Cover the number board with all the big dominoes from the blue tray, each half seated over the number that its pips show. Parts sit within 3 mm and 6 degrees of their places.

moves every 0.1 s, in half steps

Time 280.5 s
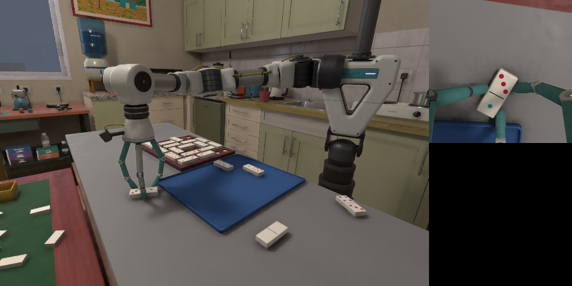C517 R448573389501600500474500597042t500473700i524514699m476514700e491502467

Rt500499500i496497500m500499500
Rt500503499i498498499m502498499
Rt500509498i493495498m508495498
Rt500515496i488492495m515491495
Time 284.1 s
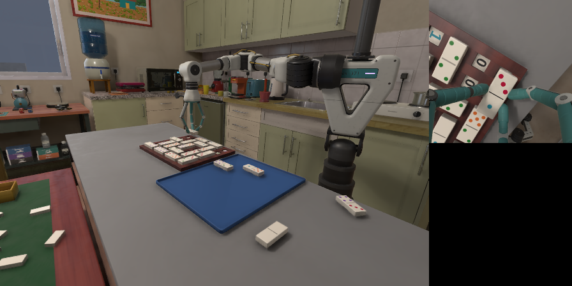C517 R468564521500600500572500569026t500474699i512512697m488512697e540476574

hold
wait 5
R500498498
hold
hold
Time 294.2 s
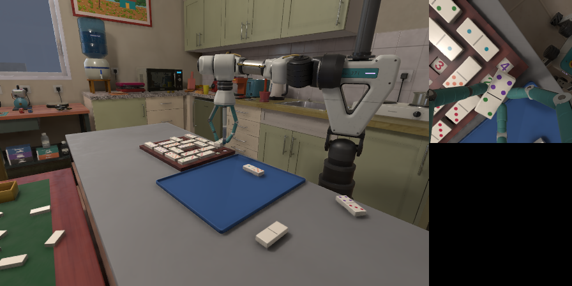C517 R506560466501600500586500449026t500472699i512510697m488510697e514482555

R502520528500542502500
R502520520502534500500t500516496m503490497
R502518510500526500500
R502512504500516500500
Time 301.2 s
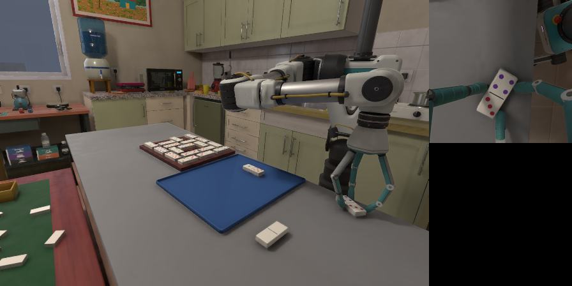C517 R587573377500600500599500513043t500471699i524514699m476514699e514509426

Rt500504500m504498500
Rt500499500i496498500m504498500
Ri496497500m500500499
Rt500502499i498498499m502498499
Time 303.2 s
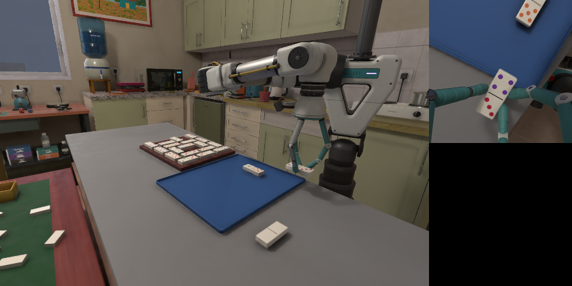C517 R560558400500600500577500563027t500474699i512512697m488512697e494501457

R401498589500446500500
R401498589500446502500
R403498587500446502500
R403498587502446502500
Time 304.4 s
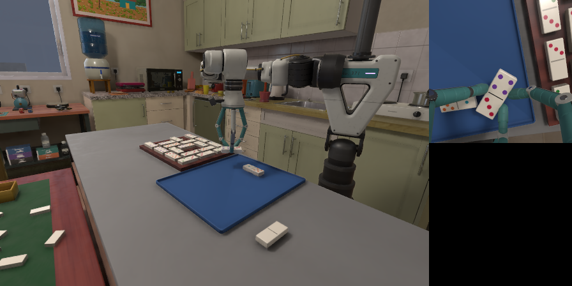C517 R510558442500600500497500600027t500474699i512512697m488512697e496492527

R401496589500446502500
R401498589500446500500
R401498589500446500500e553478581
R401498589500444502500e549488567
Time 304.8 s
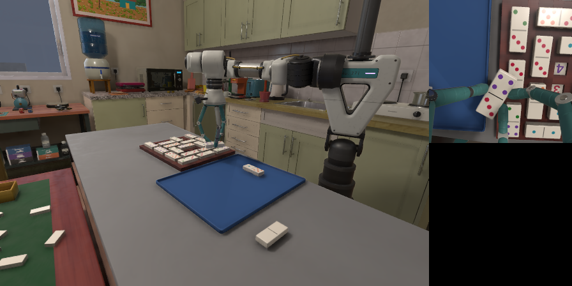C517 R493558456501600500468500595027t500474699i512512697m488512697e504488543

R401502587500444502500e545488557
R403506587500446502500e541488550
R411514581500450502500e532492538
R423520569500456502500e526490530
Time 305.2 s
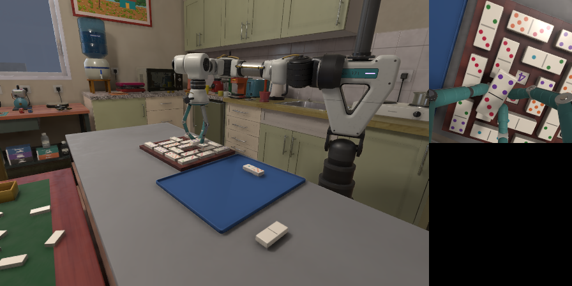C517 R480560467500600500446500584027t500474699i512512697m488512697e511486551

R445526551500464502500e516496518
R464528534502472502500
R482522518
hold
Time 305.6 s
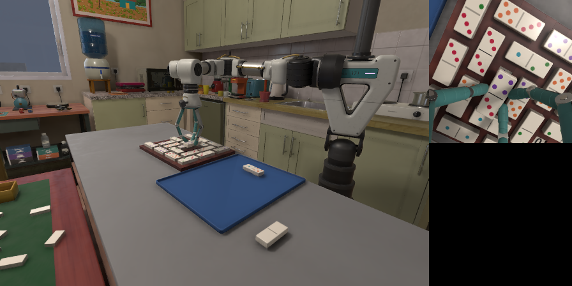C517 R472564474500600500432499573027t500474699i512512697m488512697e513486554

R500502504500496500500
hold
hold
hold
R504510496
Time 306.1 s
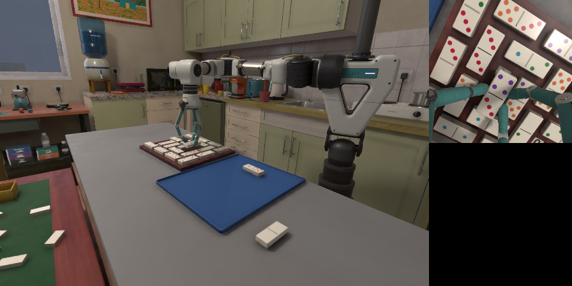C517 R471565475500600500431500572027t500474699i512512697m488512697e513486554

R504520492
R504528492
R502526494
R502520498
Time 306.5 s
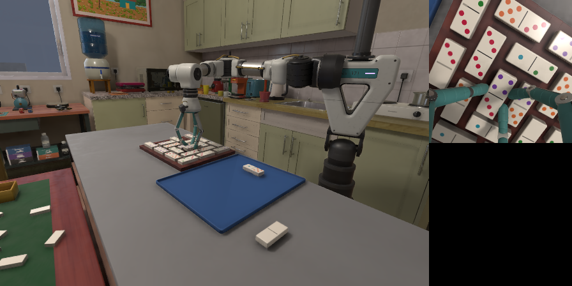C517 R471569474500600501431500572027t500474699i512512697m488512697e512486553

R504514500
hold
hold
hold
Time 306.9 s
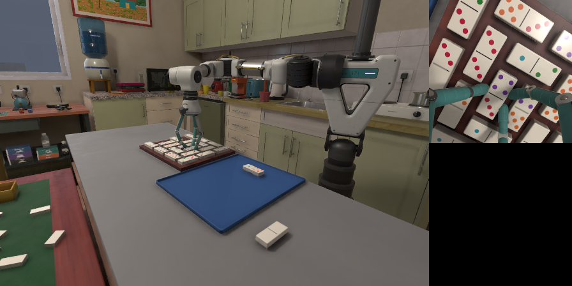C517 R472571474500600500431500572027t500474699i512512697m488512697e512486553

Rt500511498i494492498m506492498
R502498500t500504499i498497499m502497499
Rt500499500i501500500m499500500
R502496500t500499500i501500500m499501500
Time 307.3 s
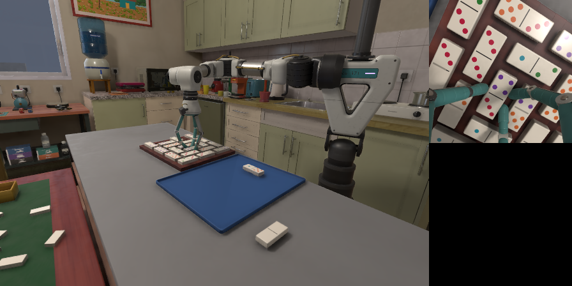C517 R472571474500600500431500572029t500473699i513513697m487513697e512486553

R502490500t500498500i502501500m498501500
R504480500t500498500i502501500m498501500
R506464496t500497500i504501500m497501500
R508450488
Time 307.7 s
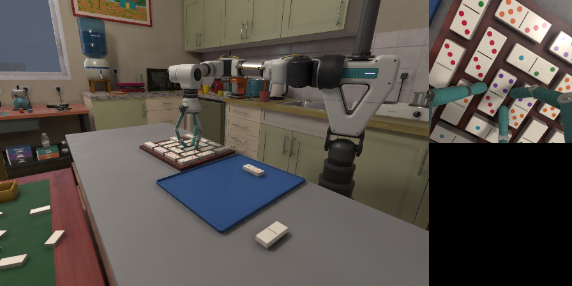C517 R472568473500600500431500572035t500470699i516514697m485514697e512486553

R520444462500502500500t500499500i507502501m493502501
R531446432t500501500i507501501m492501501
R547456401i507501502m492501502
R555468379500502500500i505500501m495500501
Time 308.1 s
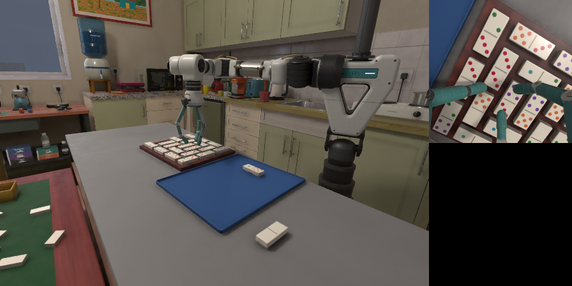C517 R475561465500600500431500573044t500470699i523515698m477515699e508487548

R560480369t500500501i503500501m497500501
R562490363
R564494363
R564496363
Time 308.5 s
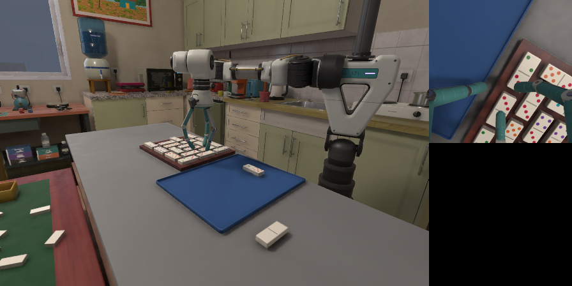C517 R486559442500600501432499573047t500470700i526515699m474515699e498491532

R564496363498502500500e450522375
R564498363
R562498363
R562496363
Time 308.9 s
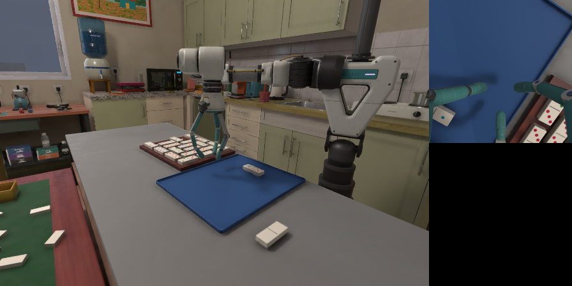C517 R495559420500600500432500574047t500470700i526515699m474515699e491495511

R564496365500502500500
R564496365
R564496363
R564498363498502500500
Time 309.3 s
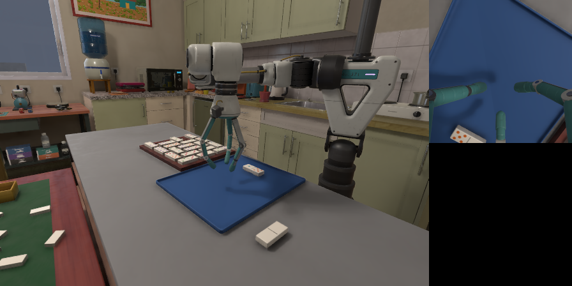C517 R504558402500600501433500574047t500470700i526515699m474515699e488497488

R564498363
R564498365
R564498365
R564500365498502502500
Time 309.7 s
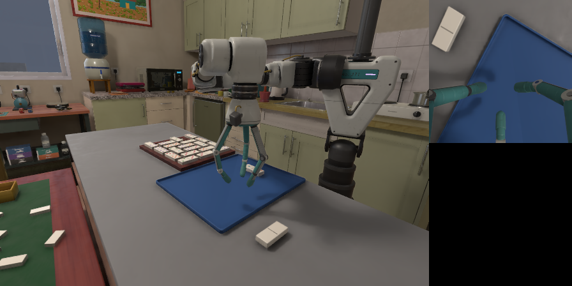C517 R515559378501600501434500575047t500470700i526515699m474515699e491498465

R562506363
R562514367
R557526381
R547536399498502500500
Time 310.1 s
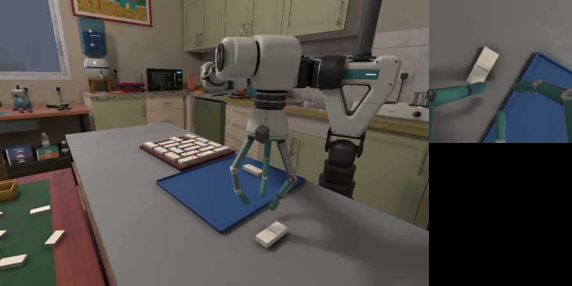C517 R524561357500600500434500575047t500470700i526515699m474515699e499499444

R533544432
R521544458
R512532480
hold
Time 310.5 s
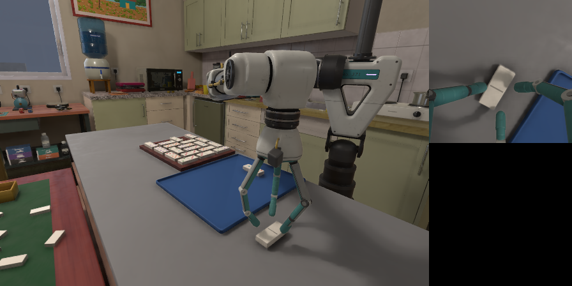C517 R527568350500600500435500576047t500470700i526515699m474515700e504502437

hold
hold
R502498502
R502498502
R502500502
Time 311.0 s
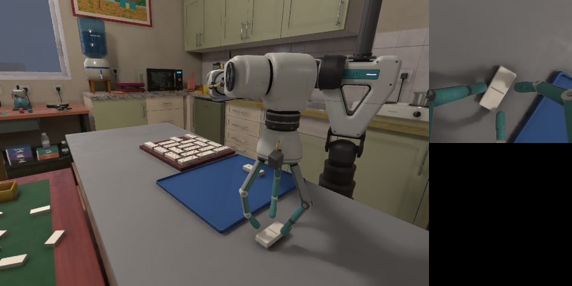C517 R527568350500600500435501576047t500470700i526515699m474515699e504502436

R502508500
R500518500500498500500
R500522500
R500520500
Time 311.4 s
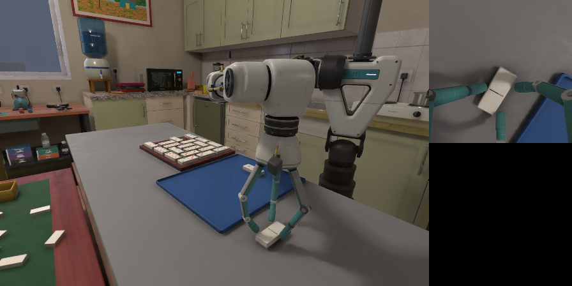C517 R527571350501600500434501575047t500470700i526515699m474515699e504503437

R502512500
R502506500
hold
hold
hold
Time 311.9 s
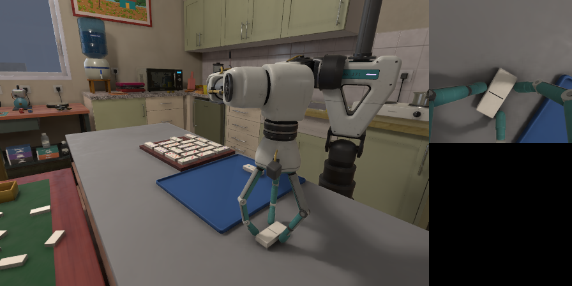C517 R527573350500600500434501575047t500470700i526515699m474515699e504504437

Rt500503500i498499500m502498500
R502500500t500506500i496497500m504497500
hold
Rt500501500i496497500m504498500
Ri496497500m499500500
Ri496497500m499500500
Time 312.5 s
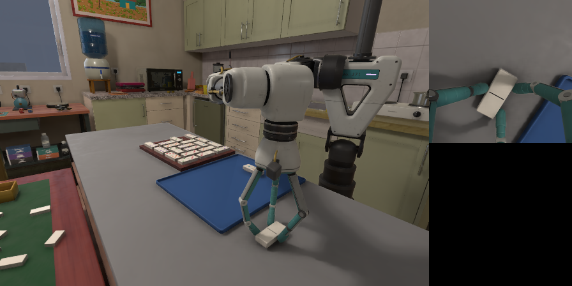C517 R527573350500600500434501575040t500473700i522513700m478513700e504504437

Rt500505499i497498499m504497499
R504498502t500511497i492494497m512493497
R504494502t500516495i486491494m518490494
R504486502t500517495i485489494m515489495
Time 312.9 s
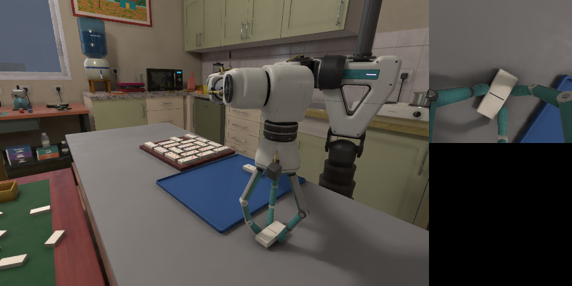C517 R527573350500600500434501575031t500475699i516512698m485513698e504505437

R502468502500502502500i487488495m510488496
R500452504500504502500t500515496i491487496m506488497
R492436524500512500500i492487497m506487497
R483428552500518500500i493487497m506487497
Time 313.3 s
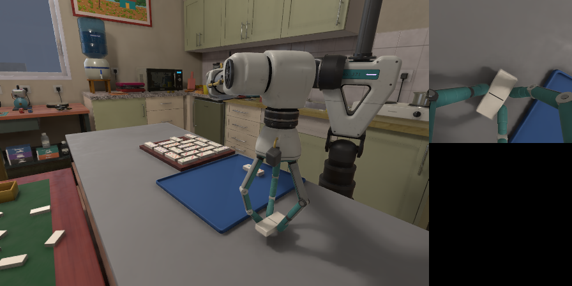C517 R526567350500600500436500577029t500474699i515512698m485512698e504502437

R469436588500528500500i489490496m511490496
R457450617500532500500
R450468635500536500500
R446480643502536500500
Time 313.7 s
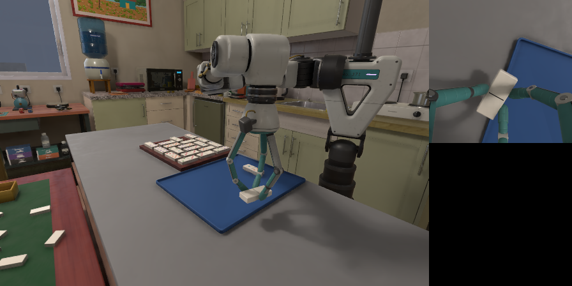C517 R519559368500600499451501587028t500474699i513512698m487512698e496499452

R446490647502538500500
R446494647502538500500
R446496647502538500500
R446498647502538500500e484490654
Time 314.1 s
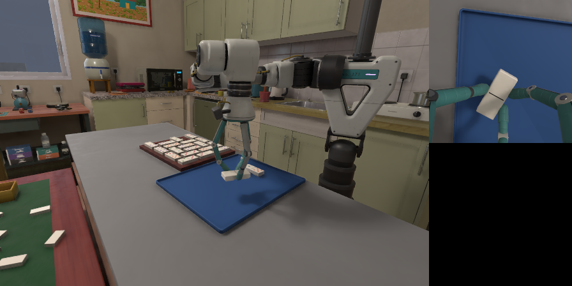C517 R510558391500600499470501595027t500474699i513512698m487512698e489499474

R446498645502538500500
R446498645502538500500
R446498647502536500500
R446496647500536500500
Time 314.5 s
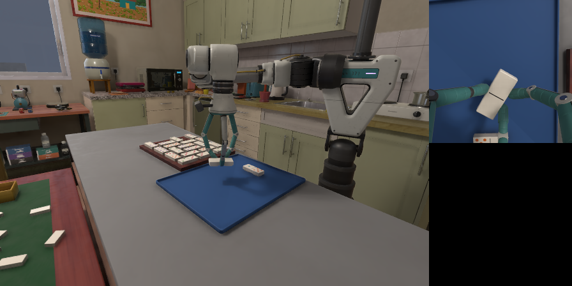C517 R500558414500600499490500599027t500474699i513512698m487512698e489497499

R446496647500536500500
R446496647500538500500
R446496647502538500500
R446496645502538500500
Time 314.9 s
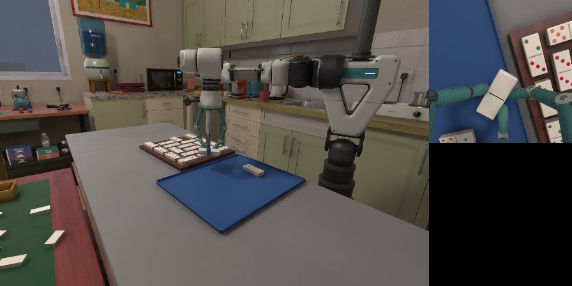C517 R491558437500600499510501599027t500474699i513512698m487512698e494493523

R446496645502538500500
R446496645502538500500
R446496647502538500500
R446496647502538500500e579472609
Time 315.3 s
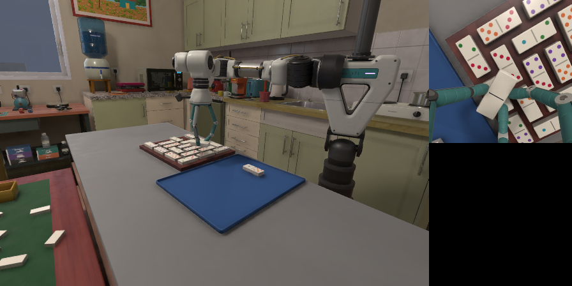C517 R482558459500600500530500595027t500474699i513512698m487512698e505488543

R446496647500536500500i492489496m508489496e581470597
R446496647500536500500e581476589
R446498647500536500500e577474575
R446498647502538500500e573480567
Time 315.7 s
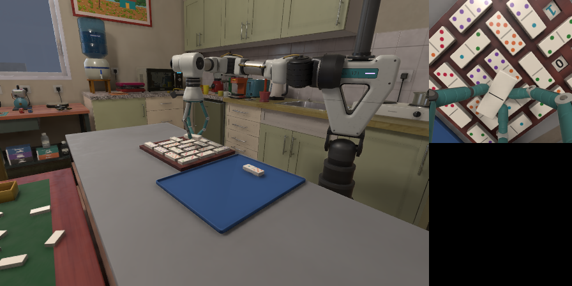C517 R474558479500600500546500589027t500474699i513512698m487512698e517483558

R446500647502538502500e567482555
R446504643502538502500e561486547
R452510633500534502500e550492537
R457518615500530502500
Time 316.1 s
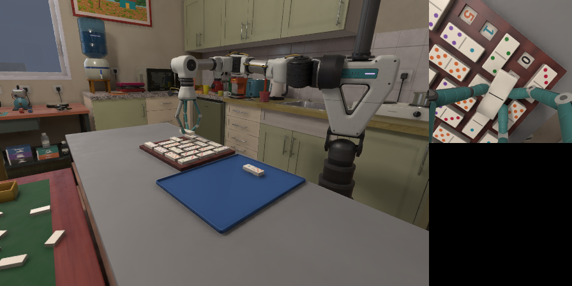C517 R464560504500600500565500576027t500474699i513512698m487512698e527481566

R469526586500524502500
R481532558502518500500
R490526532502512500500
hold
